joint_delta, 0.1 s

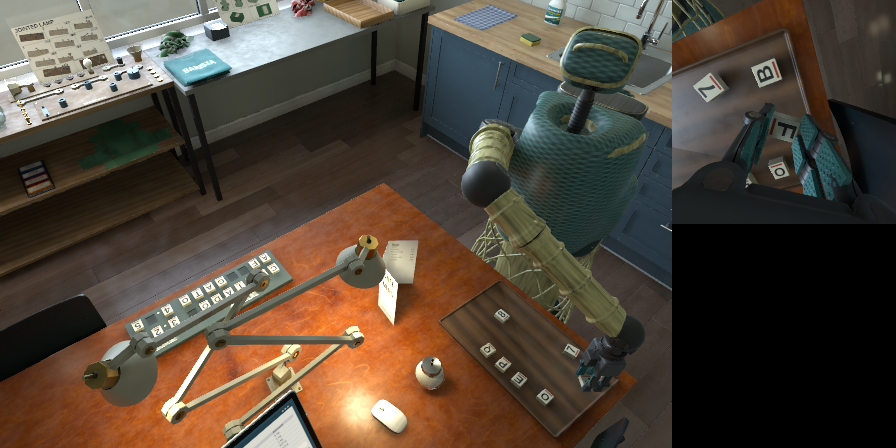R joints 115 -17 64 94 -64 -57 145, 499 378 78, 1 0 -100, 74 67 1, 35. Torso joints 573. Base. Camera 1390 314 1301, -50 -50 -71, -68 73 -3

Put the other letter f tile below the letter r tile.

R526554512556503493478486 T499 B500500500
